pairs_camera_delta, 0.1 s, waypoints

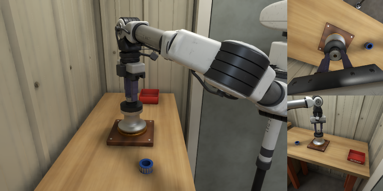R -43 1 690, 1 94 35, 54 29 -79, 34. Camera 1249, -1 -94 -35

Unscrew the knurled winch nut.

position x=+0 y=+0 z=+0 rotation rx=+0.1 ry=-27.8 rz=-10.6 grip=-10
